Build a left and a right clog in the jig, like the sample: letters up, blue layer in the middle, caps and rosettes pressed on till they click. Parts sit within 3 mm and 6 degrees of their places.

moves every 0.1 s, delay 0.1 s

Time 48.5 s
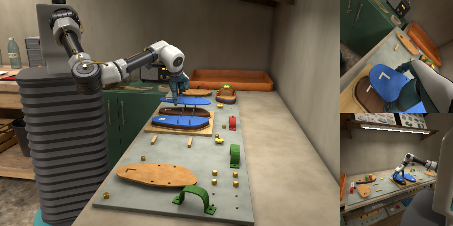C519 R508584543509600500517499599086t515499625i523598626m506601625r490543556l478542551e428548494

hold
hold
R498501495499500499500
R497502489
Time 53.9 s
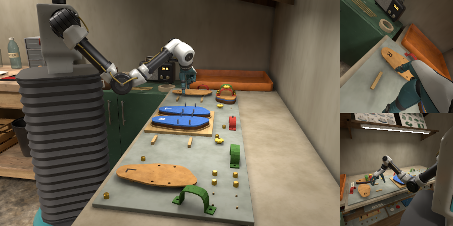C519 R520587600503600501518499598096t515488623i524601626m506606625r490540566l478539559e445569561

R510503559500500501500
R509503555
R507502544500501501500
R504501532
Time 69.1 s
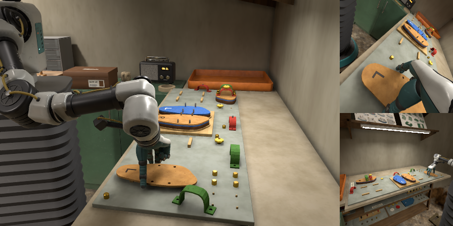C519 R486597417500600501519499598096t515488623i524606624m507606626r490540566l479539560e409548418

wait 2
Rt500505501i500495501m500495499
hold
Ri500494501
Ri500495500m500500501
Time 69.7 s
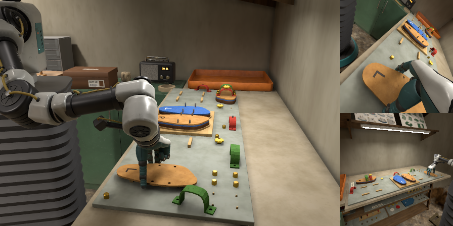C519 R485597417500600501519499598095t515491624i524599626m506603625r490540566l479539560e409548418

Ri500495500m500500501
Rt500506501i499500500m500497500
Rt500514503i499498501m500493500r500500498l500500498
Rt500520503i499494502m500490500r500500497l501500497
Rt500520503i500490502m500489501
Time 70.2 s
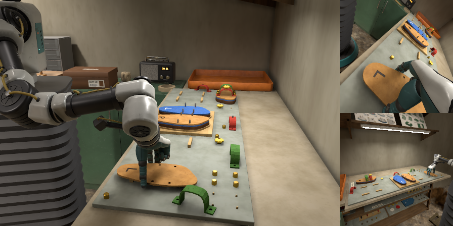C519 R485597417500600501519499598093t515493624i523599625m506602625r490540565l478539559e409548418

Rr500500497l501501497
Rr500500497
Rl501501498
Rr500500497l500500498
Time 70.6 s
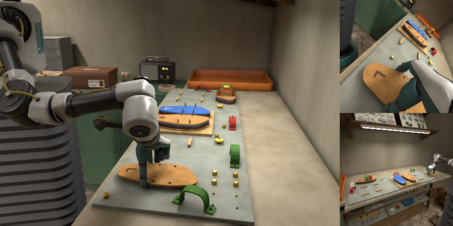C519 R485597417500600501519499598092t515494624i524598626m507602625r490540561l479540555e409548418

R499497501
R499493501r500501497l500500498
R499487501
R499479501
R499473501r500501498l500501499
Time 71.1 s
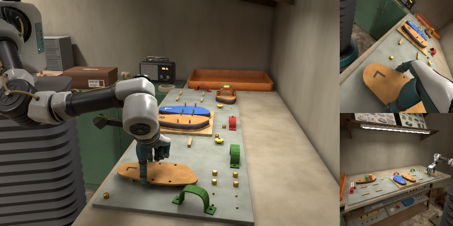C519 R486595417500600501519499598092t515494624i524598626m507602625r490541558l479540553e409548418

R498473501
R498477501
R498487501r499501499l500501499
R499493501
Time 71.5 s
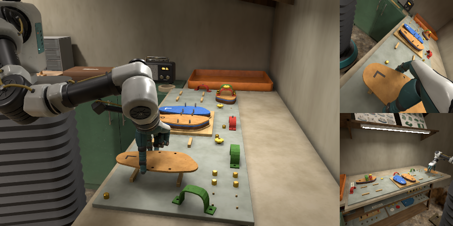C519 R485586417500600501519499598092t515494624i524598626m507602625r490542556l478541552e408544415

hold
hold
B502499504
B508496517
B516492534
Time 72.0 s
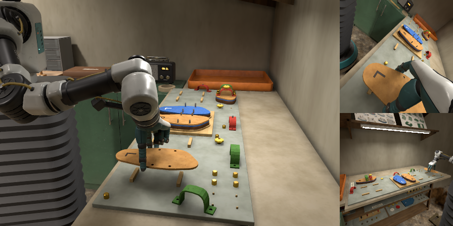C519 R486585417500600501518499598092t515494624i524598626m507602625r490542556l478542551e409544415

B524489550
B530487561
B533485567
B533485568
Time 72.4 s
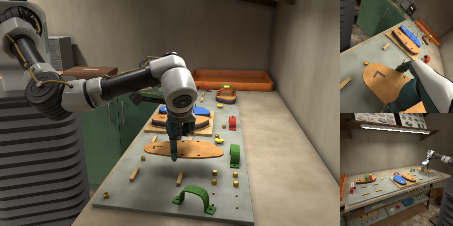C519 R508585432500600501505499600092t515494624i524598626m507602625r490542556l478542551e433544420

B529487561
B524489551
B516493535
B508497517
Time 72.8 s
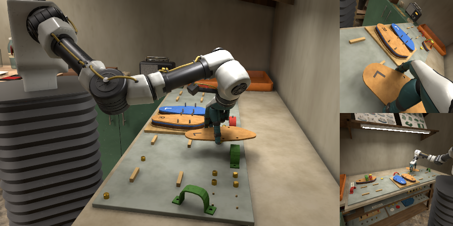C519 R536586458500600501487499599092t515494624i524598626m507602625r490542556l478542551e463544431

hold
hold
hold
hold
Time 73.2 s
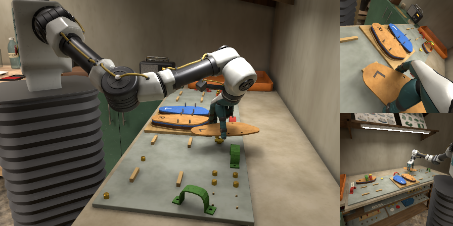C519 R539585462500600501484499599092t515494624i524598626m507602625r490542556l478542551e467543433

hold
hold
hold
hold
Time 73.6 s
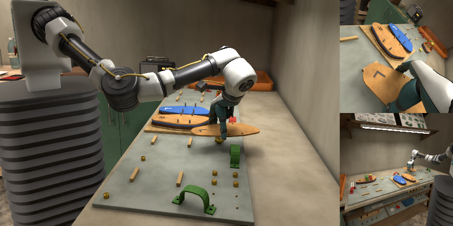C519 R539585462500600501484499599092t515494624i524598626m507602625r490542556l478542551e467544434

hold
R495497509500501500500
R491497520500502500500
R486496534500504500500
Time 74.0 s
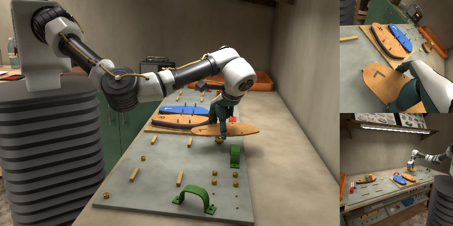C519 R538585464500600501485499599092t515494624i524598626m507602625r490542556l478542551e466544433

R483495544500505500500
R480494551500506500500
R479494554500507500500t500518502m499488500r500501500
R478494554500507500500
